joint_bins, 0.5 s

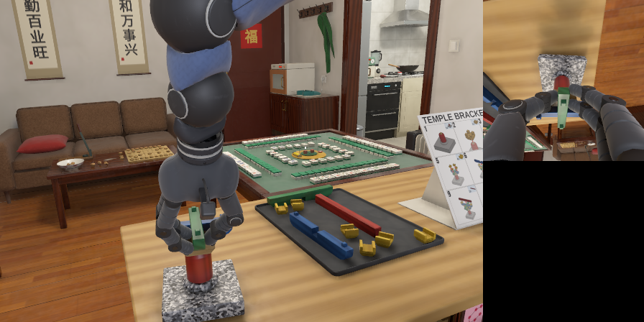R joints 111 -18 -109 102 -73 -8 127, 598 330 152, 42 0 -91, 12 99 6, 16, tips 0 -20 176, 15 18 177, -15 19 178. Torso joints 691. Base. Camera 61 411 430, 92 -28 -27, -30 -95 -4

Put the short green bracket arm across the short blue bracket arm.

131 129 131 128 126 131 127 39 128 124 129 128 132 129 128 132 129 128 128 128 128
